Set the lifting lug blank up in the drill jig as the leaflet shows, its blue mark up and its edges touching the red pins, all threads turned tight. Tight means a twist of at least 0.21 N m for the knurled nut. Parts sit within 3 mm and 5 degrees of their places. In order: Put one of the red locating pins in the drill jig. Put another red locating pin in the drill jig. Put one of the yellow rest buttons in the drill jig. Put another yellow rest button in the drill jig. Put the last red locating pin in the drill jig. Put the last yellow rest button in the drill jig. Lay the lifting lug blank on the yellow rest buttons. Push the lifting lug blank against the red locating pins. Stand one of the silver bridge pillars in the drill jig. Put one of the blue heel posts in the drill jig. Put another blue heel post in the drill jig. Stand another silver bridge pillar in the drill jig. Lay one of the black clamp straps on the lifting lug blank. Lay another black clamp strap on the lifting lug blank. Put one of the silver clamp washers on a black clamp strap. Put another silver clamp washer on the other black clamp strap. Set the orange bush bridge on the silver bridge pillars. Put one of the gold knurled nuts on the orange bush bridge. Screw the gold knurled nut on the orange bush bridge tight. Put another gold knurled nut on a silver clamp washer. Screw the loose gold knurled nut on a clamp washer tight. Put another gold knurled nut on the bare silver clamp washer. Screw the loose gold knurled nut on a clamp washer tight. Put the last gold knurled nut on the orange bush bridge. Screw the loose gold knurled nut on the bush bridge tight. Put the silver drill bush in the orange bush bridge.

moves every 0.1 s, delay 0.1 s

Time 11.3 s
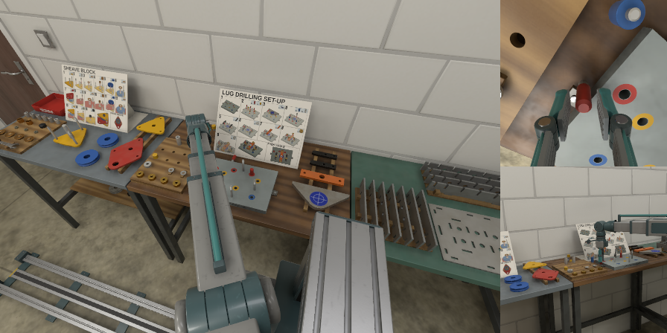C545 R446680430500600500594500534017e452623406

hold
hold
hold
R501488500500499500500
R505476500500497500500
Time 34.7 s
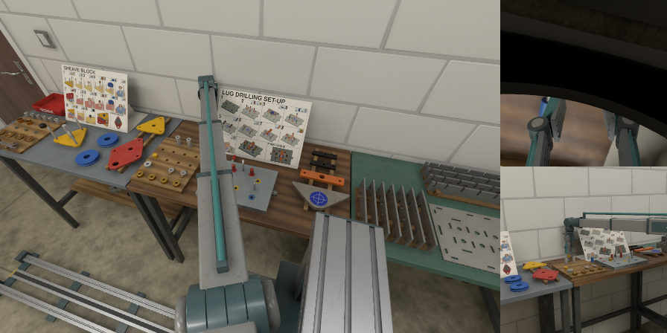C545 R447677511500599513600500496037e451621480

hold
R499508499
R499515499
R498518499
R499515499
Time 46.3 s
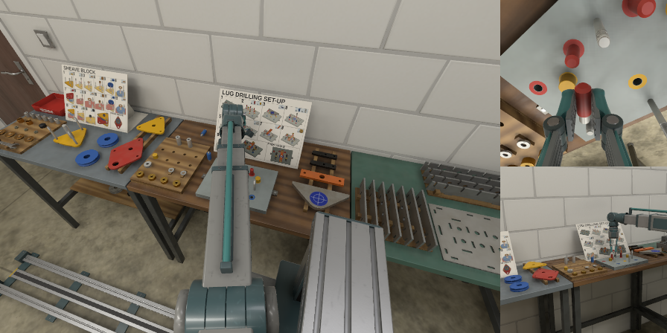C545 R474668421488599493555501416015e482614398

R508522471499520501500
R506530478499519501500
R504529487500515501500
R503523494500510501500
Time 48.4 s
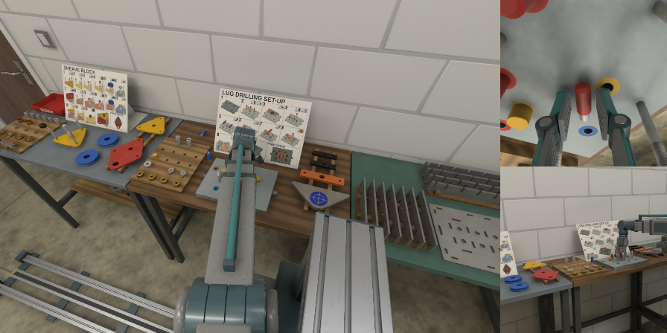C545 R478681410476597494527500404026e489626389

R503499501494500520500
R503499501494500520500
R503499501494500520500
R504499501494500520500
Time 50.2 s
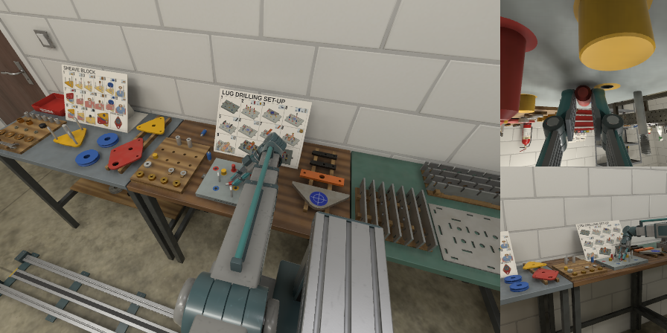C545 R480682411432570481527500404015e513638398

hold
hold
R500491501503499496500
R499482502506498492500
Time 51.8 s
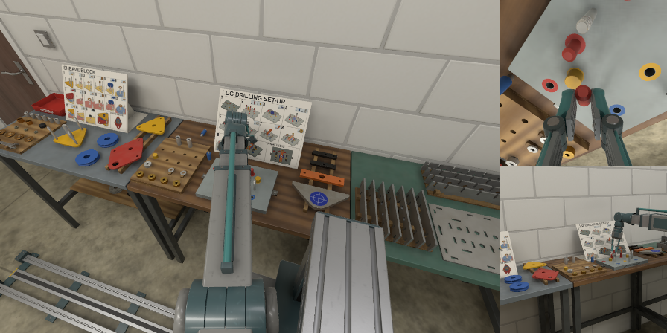C545 R472667423484598511545518412015e484614391

R486497511511495481500
R485497510510495481500
R485498510510496481500
R484499509510496481500
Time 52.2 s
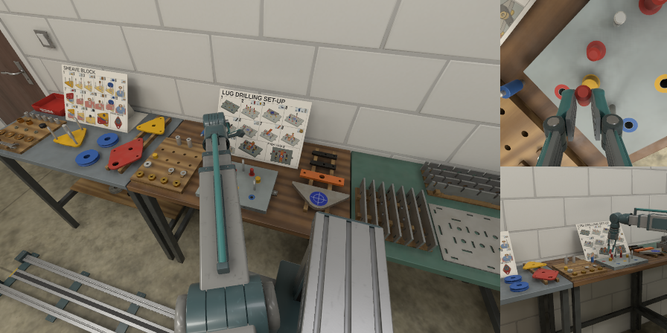C545 R467666426506597523554517417015e469613389

R483500509510496481500
R482501508509496480500
R482504507509496480500
R482507506509496480500
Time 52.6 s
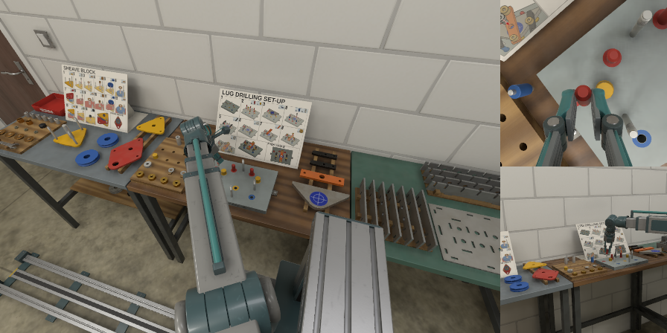C545 R461667429527590535561512422015e455616386

R483512505508496480500
R485516504508497480500
R489517503507497483500
R494516501505498487500
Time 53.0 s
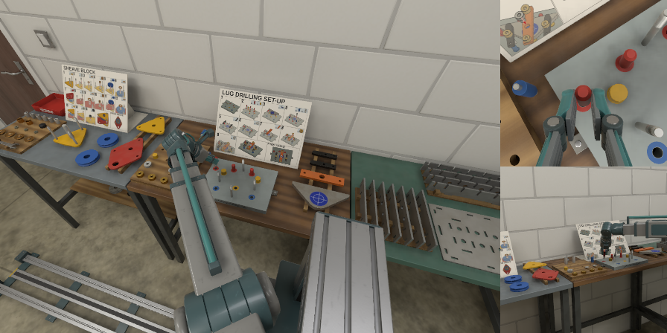C545 R455672431547575545567503426015e439628383

R497510500503499492500
hold
R500501500
hold
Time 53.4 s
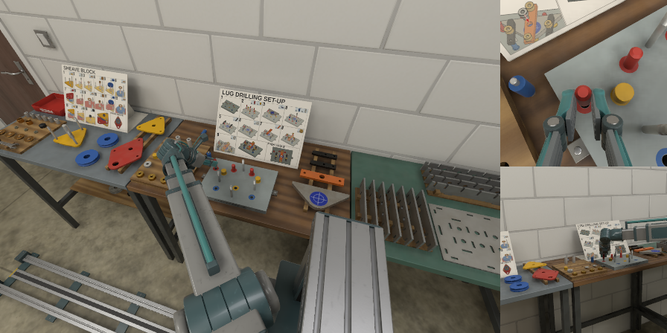C545 R455674431552571548567500426015e436632382

hold
R500501500
R499502499
R499504499
R499506499
R500507500
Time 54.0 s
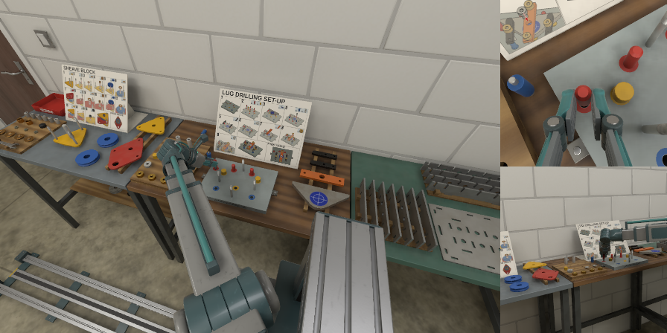C545 R455675431552571548567500426015e436633382

R500507500
R500507500
R500506500
R500506500
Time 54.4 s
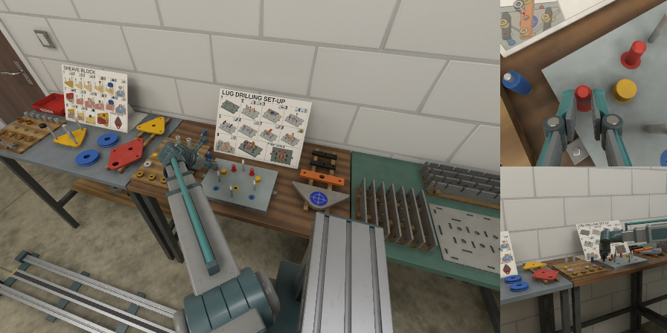C545 R455678431552571548567500426015e436635382

R500505500
hold
hold
hold
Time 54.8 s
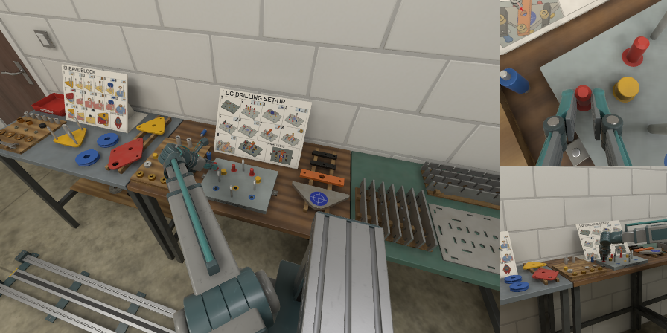C545 R455679431552571548567500426015e436636382

R500501499500500500510
R500501499500500500509
hold
hold
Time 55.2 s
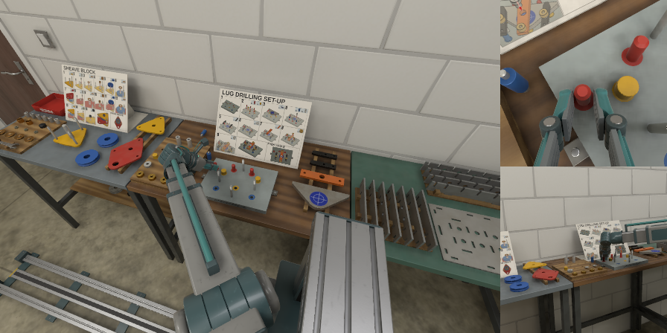C545 R455680431552571548567500426024e436636382

R500498501
R499490501499500501500
R496481501498500501500
R483474502496499504500
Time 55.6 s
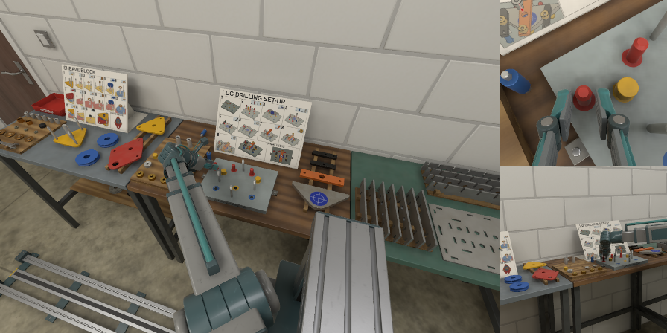C545 R454678431552571547567500426024e436635382

R467474504493499506500
R451481507490498509500
R442489510487498511513
R438495512486497512500
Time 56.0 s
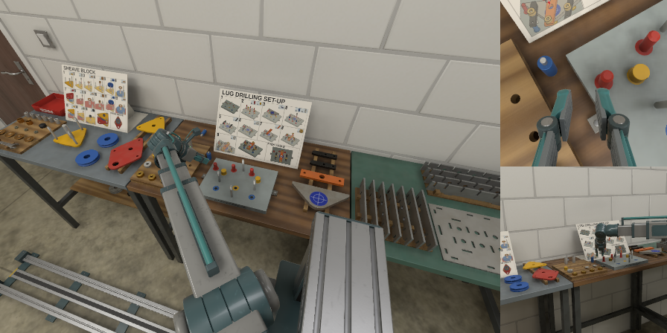C545 R443670433545579542569499427024e430626386

R436498514485497513500
R437500516484497514500
R438501518484497515500
R438501520484497516500
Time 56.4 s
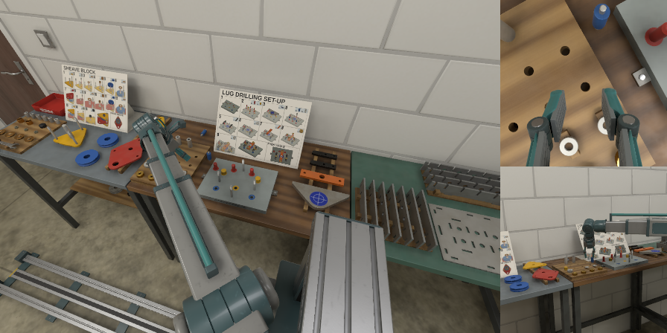C545 R418669439528592525572497430037e414617403

R438502521485496516500
R439503523486496515500
R442505524487497514500
R448509524488498512500
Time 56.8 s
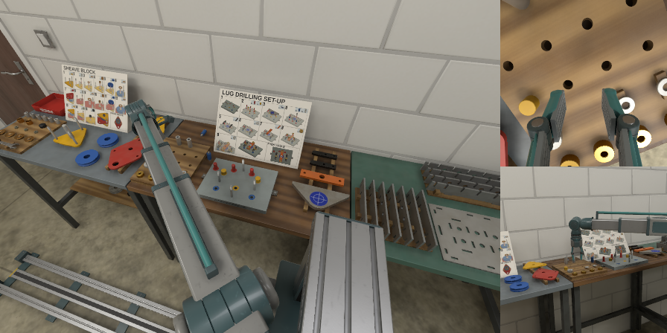C545 R399670445512599512575498434037e406615415

R456513522491498510500
R470516515493498507500
R483515508496499505500
R493510503
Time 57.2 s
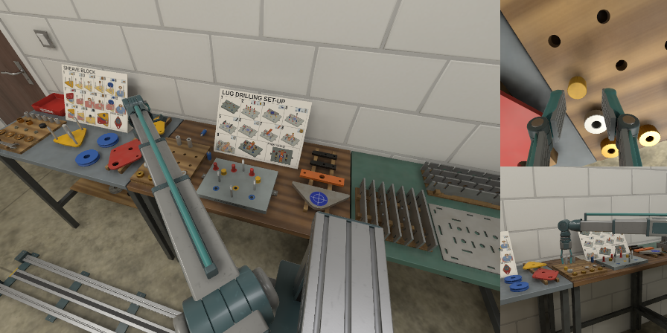C545 R385674452502600501576499436037e397617429

hold
hold
hold
R500508500
R499516500
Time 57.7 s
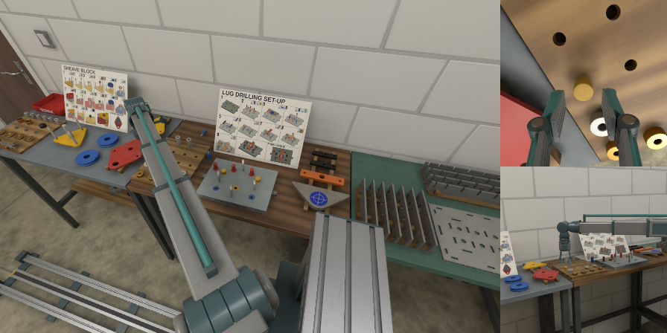C545 R384676453500600500576500436037e397619431

R499519500
R499515501
R500508500
hold
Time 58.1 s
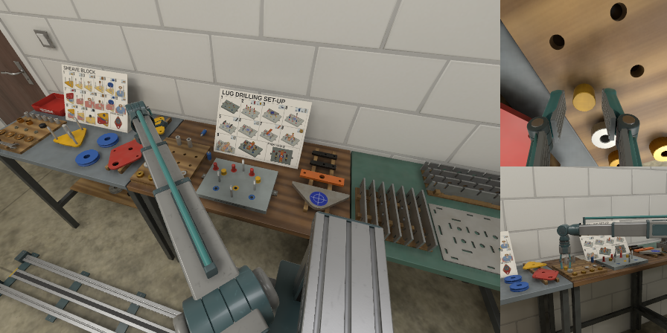C545 R384681453500600500576500436037e397624431

R500501500
R500500500500500500475
hold
hold
hold
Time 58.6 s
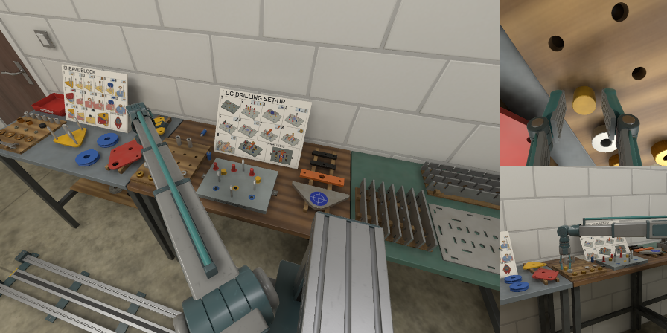C545 R384682453500600500576500436036e397625431

hold
hold
hold
hold
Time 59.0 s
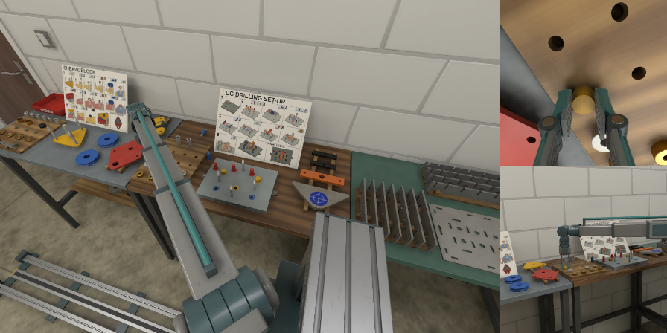C545 R384682453500600500576500436022e397625431

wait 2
R500491500
R501481499
R507474491500498500500
R514475480500496500500
R525481466500494500500
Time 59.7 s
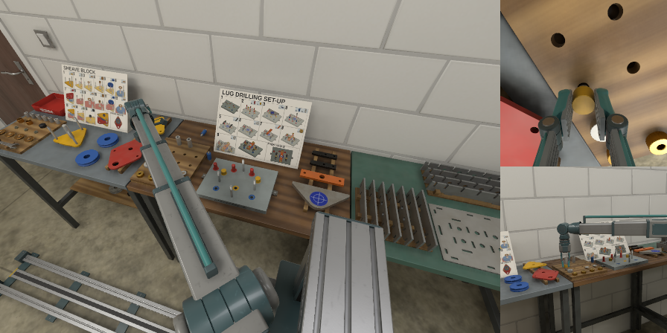C545 R384677452500600500577500436022e397620430

R535488455500492500500
R543494449500491500500
R547497449500490500500
R549498452500489500500
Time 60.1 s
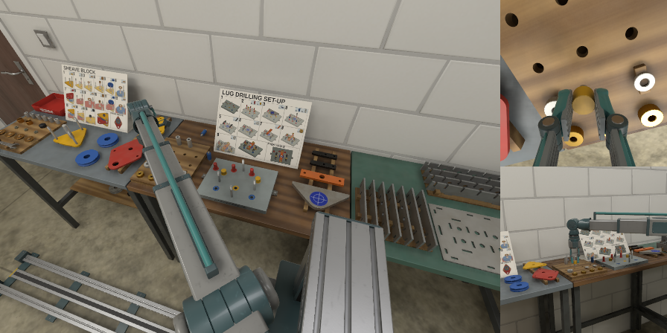C545 R395672438500600500582501443022e408616416

R552499455499488500500
R555499458499487499500
R557499462500487499500
R560499466500487499500
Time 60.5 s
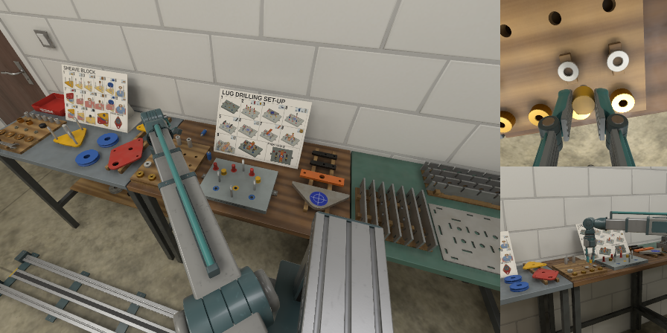C545 R415671420499600500590500457022e429616396

R562499470500487500500
R564498474500487500500
R565498478500487500500
R567499482500488499500
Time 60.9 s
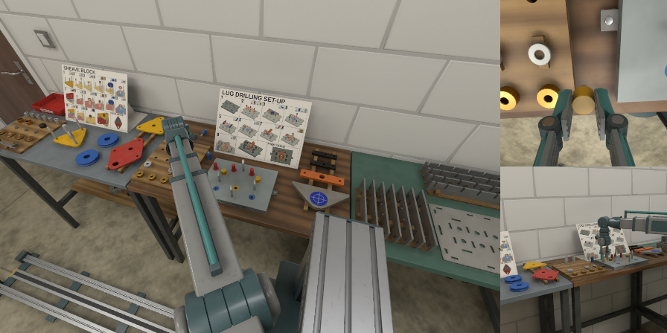C545 R434671411499600500595501470022e443616387

R568499487500488499500
R569500491500489499500
R568502495500489499500
R564507498500491499500
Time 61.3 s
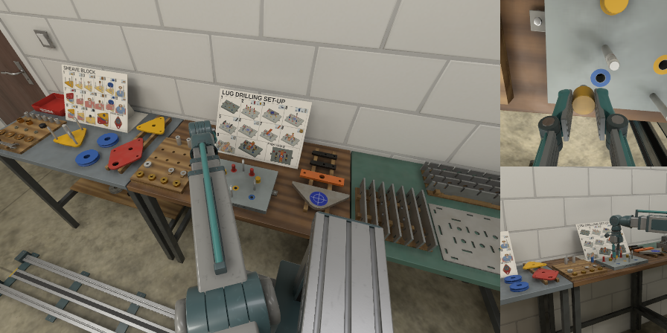C545 R457671405499600500599501484022e463615381

R556511500500492499500
R541515501500494499500
R525515502
R511511501
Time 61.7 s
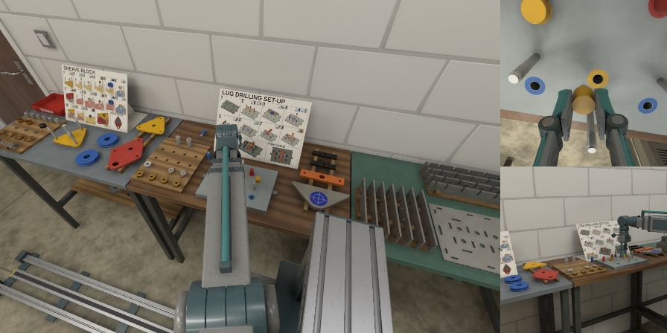C545 R477674405499600500600501494022e479618380

R504506501
hold
hold
hold
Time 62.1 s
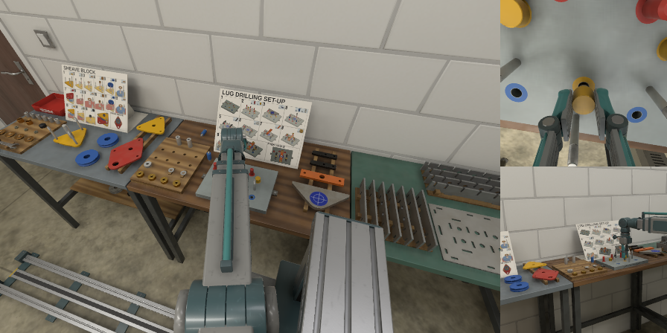C545 R481677405500600500600500495022e481620380

hold
R499500500
R499502499
R499504499
R500506500
R500506500
R500507500
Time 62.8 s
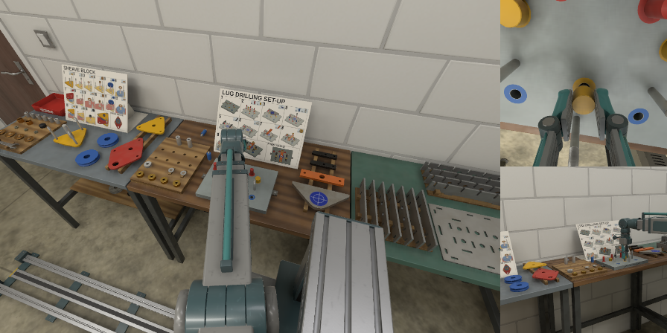C545 R480678405500600500600500495022e481622380

R500507500
R500507500
R500506500
hold
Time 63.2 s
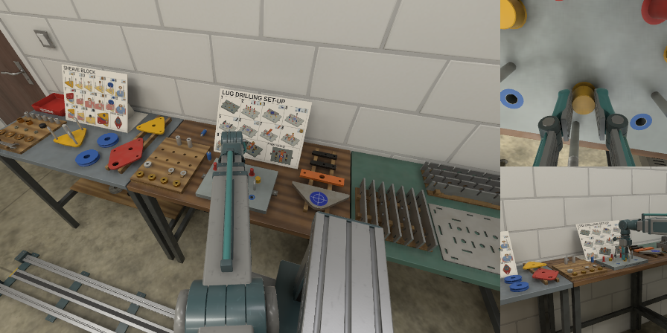C545 R480681405500600500600500495022e481623380

hold
hold
R500501500500500500510
R500501500500500500509
hold
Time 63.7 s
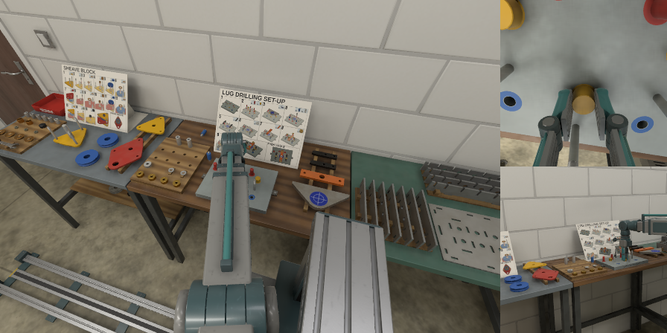C545 R480682405500600500600500495023e481624380

hold
hold
hold
R499497500
R499488500
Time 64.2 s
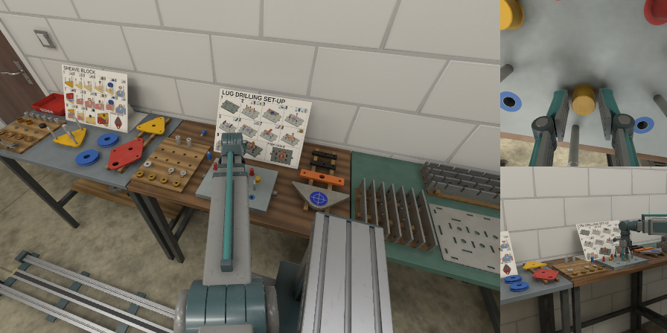C545 R480682405500600500600500495031e481624380

R497476501
R490462503
R479454506
R464454511
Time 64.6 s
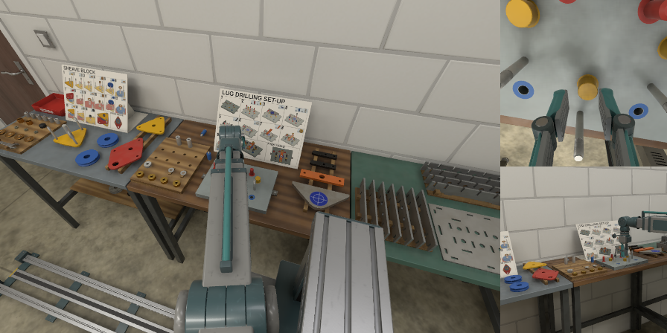C545 R478673405500600500600500495031e480619380

R453461515
R447471516
R449481516
R461492512
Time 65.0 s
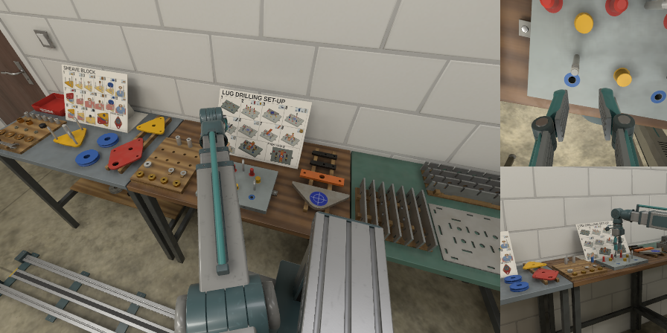C545 R463660410500600500600500495031e469607385

R474500508
R487503504
hold
hold
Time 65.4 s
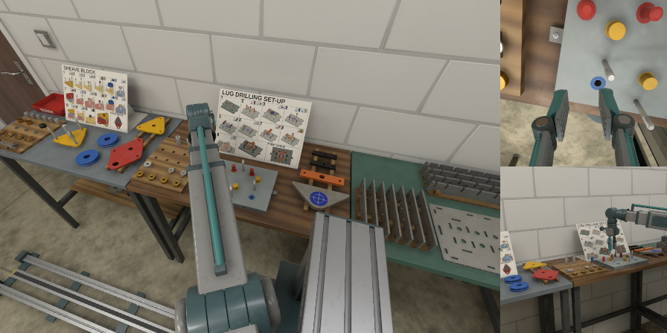C545 R454659413500600500600500495031e460606389

R499500500
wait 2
R500500500
B498500500
B492500500
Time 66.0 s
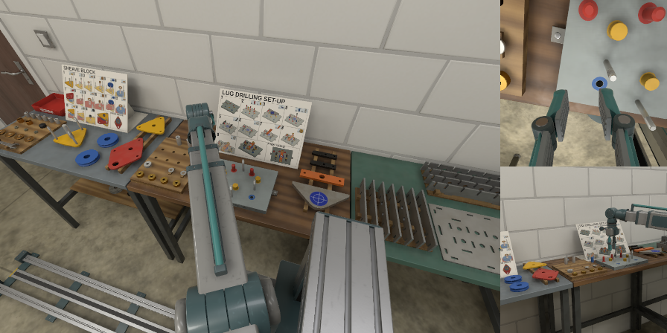C545 R454659413500600500600500495031e459606389

B484500500
B476500500
B469500500
B462500500
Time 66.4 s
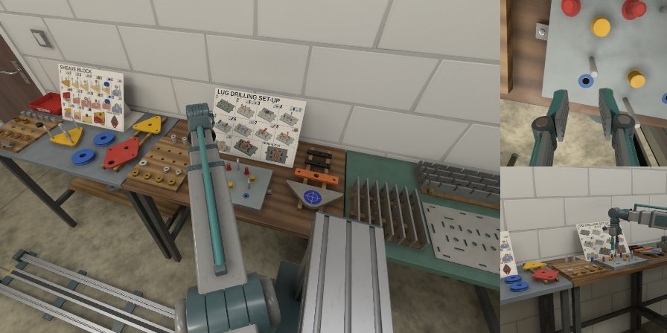C546 R460664409500600500600500497031e464611386

B455500499
B448500499
B443500500
B439500500
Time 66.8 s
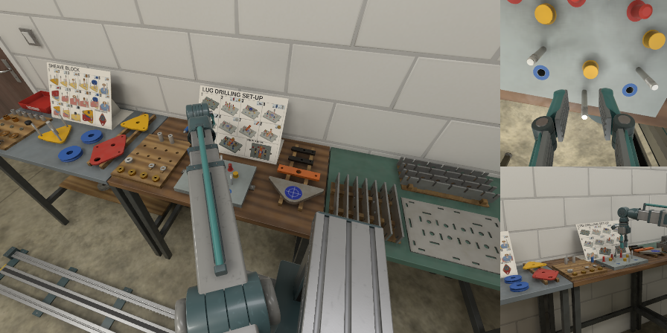C546 R459664409500600500600500496031e462611386

B436500499
B433500499
B430500500
B428500500
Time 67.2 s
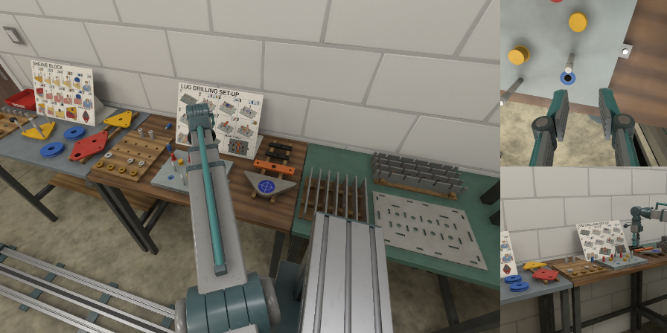C546 R465664411500600500600500494031e466610388

B428500499
B429500499
B430499499
B432499500
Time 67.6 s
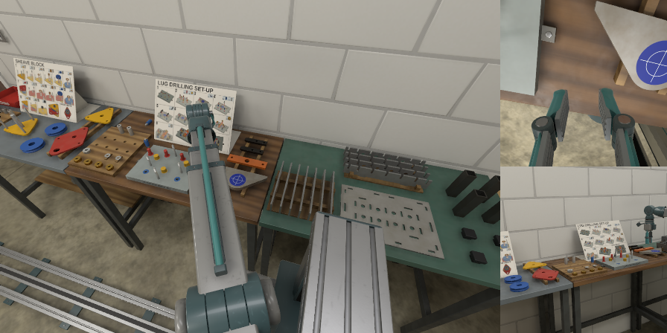C545 R460662413500600500600500496031e462609390

B435500500
B439500499
B444500499
B449500500
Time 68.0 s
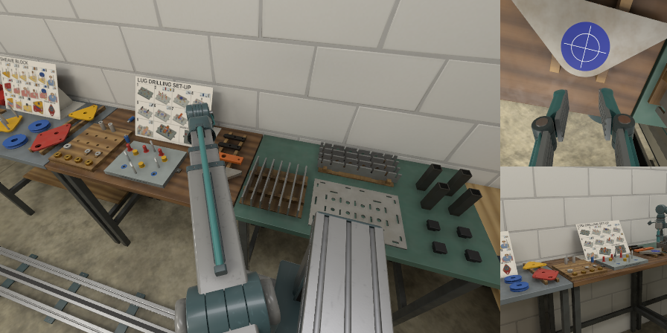C545 R459662416500600500600500496031e461609393

B455499500
B462499500
B469500500
B476500500
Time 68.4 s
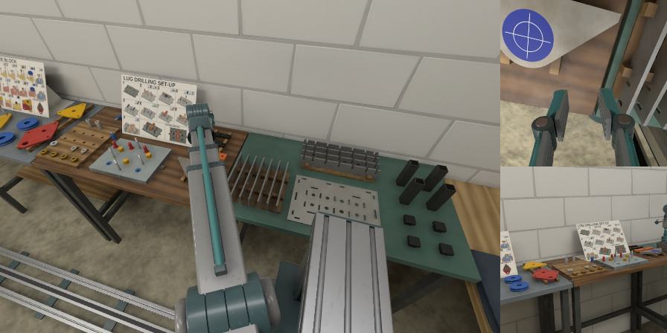C546 R461665412500600500600500496031e465611389

B484500499
B492500499
hold
hold
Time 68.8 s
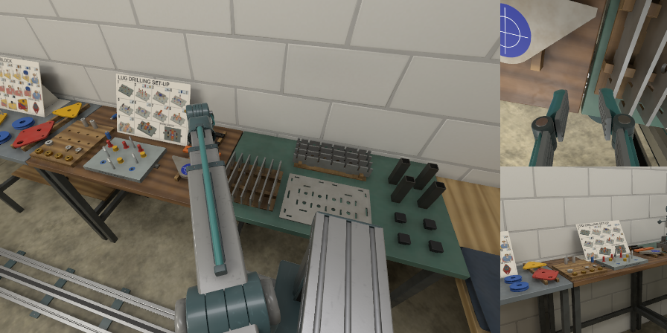C546 R456666409500600500600500496031e462613385

hold
hold
R499501500501499500500
R494504502505495498500
R488508503509491496500
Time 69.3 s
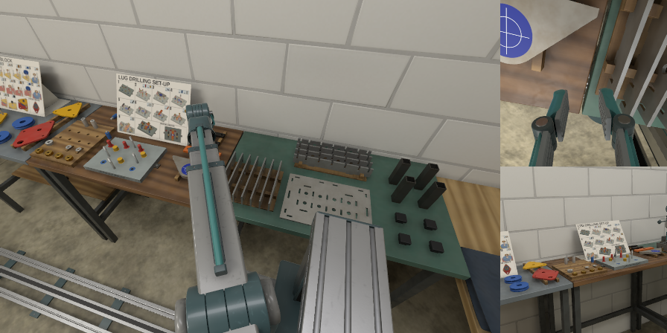C546 R456666409500600501600500497031e462613385

R484511503513487494500
R483512503515486492500
R484511502515485491500
R485510502515485491500
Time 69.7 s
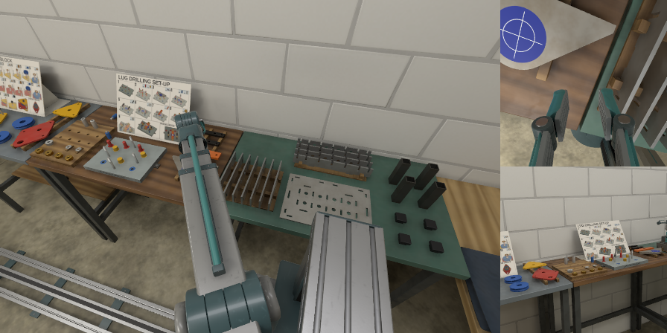C546 R450671411507598519599490513031e454617377

R486510502515485490500
R486510501515485489500
R487509500514486489500
R487508500514486488500
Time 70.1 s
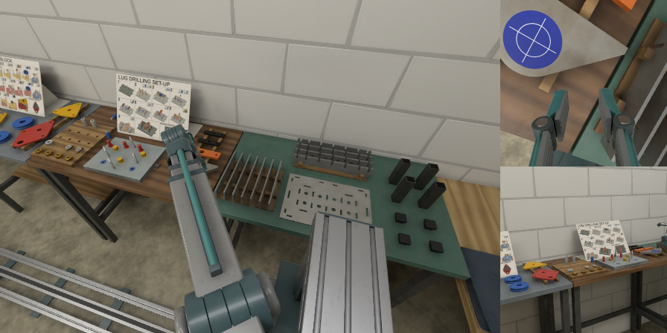C546 R445674411515592537593474527031e447623367

R488508500513486487500
R488508499513486486500
R488508498513487486500
R488508498513488486500
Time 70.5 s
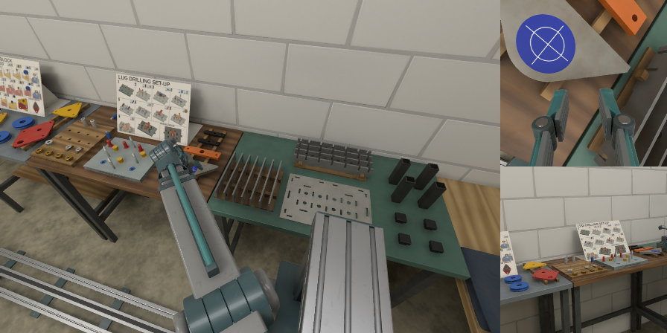C546 R442676411520583552583457536031e443628361

R488507498513488485500
R488508497513488484500
R488508497512489484500
R488508497512490483500
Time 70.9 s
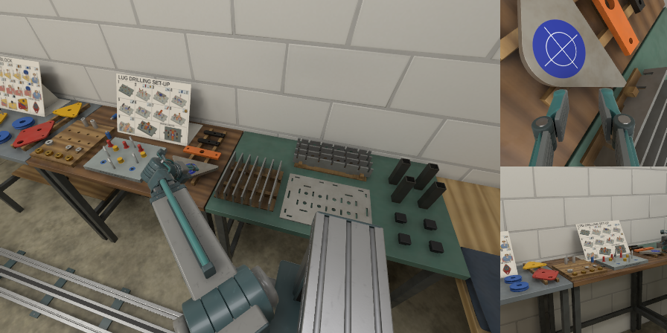C546 R437680410526567569566435538031e436639350

R488508497511491483500
R488509495511491482500
R489509494511492482500
R489509494512492481500
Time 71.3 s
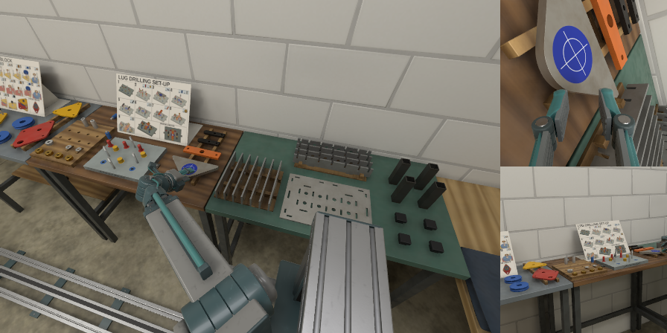C546 R433682409531553579549420535031e432646346

R488509494511493481500
R488511493511494481500
R488513492511495481500
R488514493510495481500
